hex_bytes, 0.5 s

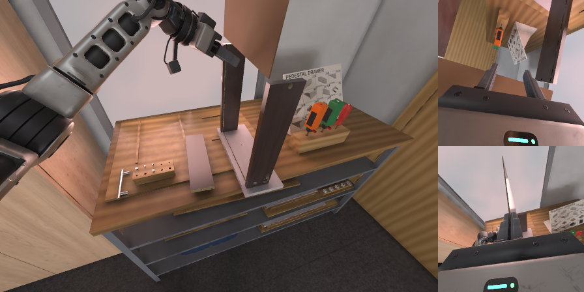R 100 -247 377, -25 40 88, 96 0 27, 3. L 23 120 494, 73 54 42, -49 0 87, 55. Base. Camera 540, 0 66 75, 100 0 0

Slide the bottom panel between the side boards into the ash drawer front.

75A80E80F800800800FFF80080080080080080080F800800800
